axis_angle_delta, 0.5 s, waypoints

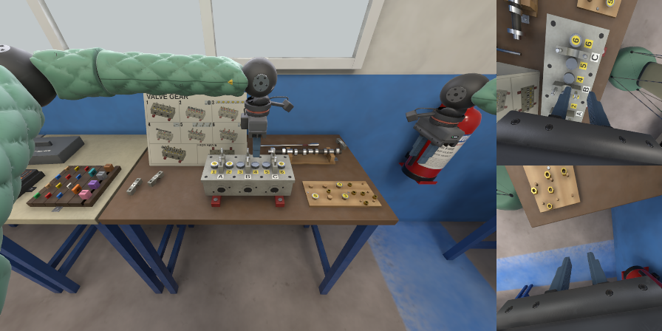R 653 -563 152, 0 0 -100, 100 -1 0, 31. L 637 -28 191, 0 1 -100, -100 2 0, 31. Base. Head 0 39. Camera 147 -4 532, 77 0 -64, 0 -100 0

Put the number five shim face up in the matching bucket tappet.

right position: 0.0 0.0 0.0
left position: -2.3 -11.5 -3.4; rotation: -0.16 0.16 -0.97 1.0
base: 0.0 0.0 0.0
